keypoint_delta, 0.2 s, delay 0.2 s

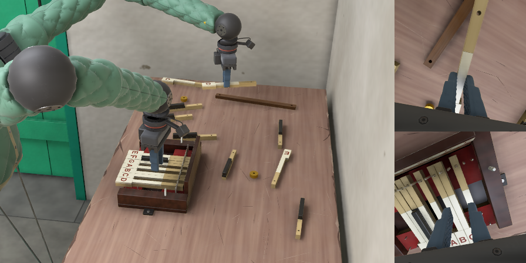R -105 924 1313, 0 100 0, -28 0 -96, 25. L 107 929 1815, 0 100 1, 11 1 -99, 12. Base. Camera 1024, 0 53 85, 100 -1 0

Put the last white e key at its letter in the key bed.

R571481524514501494488501506 L447488415496499503501500493 B500500500
